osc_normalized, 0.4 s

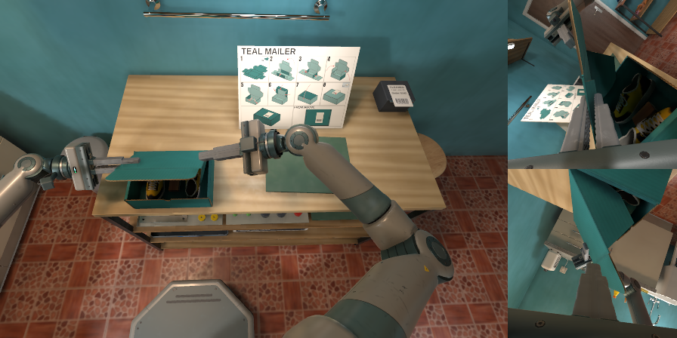R 528 -128 244, 7 91 -41, -96 -4 -27, 0. L 554 86 158, 11 -99 -10, -67 0 -75, 8. Base. Camera 190 -222 830, 45 -5 -89, -3 -100 4

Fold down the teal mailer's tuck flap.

[-0.145, 0.380, 0.055, -0.143, 0.306, -0.068, 1.00, 0.000, 0.000, 0.000, 0.000, 0.000, 0.000, 1.00, 0.000, 0.000, 0.000]
